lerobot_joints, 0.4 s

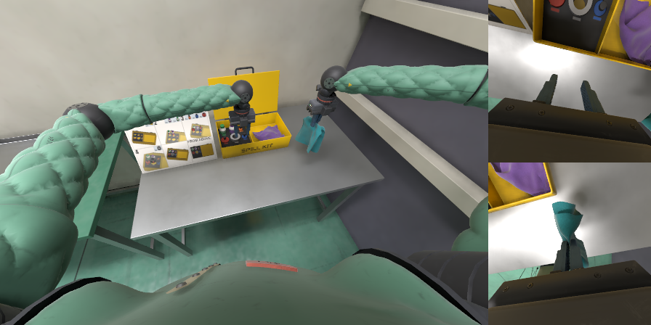R joints 101 63 -113 109 -90 75 -144, 724 -396 257, 0 1 -100, 15 -99 -1, 4. L joints 77 24 -87 100 -102 90 84, 734 -54 216, -1 0 -100, 14 -99 -1, 46. Torso joints 805. Base. Head -5 52. Camera 140 -11 757, 61 -5 -79, -9 -100 0
{"right_j1.pos": 101.2, "right_j2.pos": 63.2, "right_j3.pos": -113.1, "right_j4.pos": 109.2, "right_j5.pos": -89.8, "right_j6.pos": 75.4, "right_j7.pos": -143.8, "right_grip.pos": 3, "left_j1.pos": 76.9, "left_j2.pos": 23.5, "left_j3.pos": -87.0, "left_j4.pos": 99.8, "left_j5.pos": -102.4, "left_j6.pos": 89.8, "left_j7.pos": 84.3, "left_grip.pos": 42, "t1.pos": 805.3, "forward.pos": 0.0, "left.pos": 0.0, "turn_left.pos": 0.0, "pan.pos": -5.2, "tilt.pos": 51.8}

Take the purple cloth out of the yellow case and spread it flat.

{"right_j1.pos": 101.1, "right_j2.pos": 68.9, "right_j3.pos": -112.9, "right_j4.pos": 107.6, "right_j5.pos": -90.3, "right_j6.pos": 76.4, "right_j7.pos": -150.7, "right_grip.pos": 5, "left_j1.pos": 77.9, "left_j2.pos": 14.1, "left_j3.pos": -86.7, "left_j4.pos": 84.8, "left_j5.pos": -102.3, "left_j6.pos": 89.0, "left_j7.pos": 78.8, "left_grip.pos": 42, "t1.pos": 804.8, "forward.pos": -0.1, "left.pos": 0.0, "turn_left.pos": 0.0, "pan.pos": -5.2, "tilt.pos": 51.8}
